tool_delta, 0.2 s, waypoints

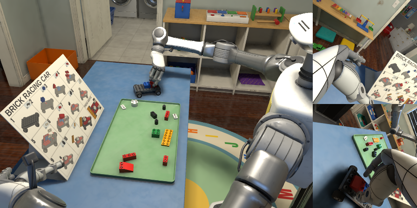R -4 639 1145, -37 93 -10, 26 0 -97, 25, tips 14 22 134, 16 79 135, 7 47 77, -11 44 69. L -275 464 407, 2 40 92, 96 -26 9, 104, tips 9 10 133, 25 -112 135, 6 -113 135, -11 -113 131. Camera 1459, 1 56 83, 100 -2 0

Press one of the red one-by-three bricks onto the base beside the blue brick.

R495527485499499499506t499495500i500505500m500500502r500499502 L500500500500500500500
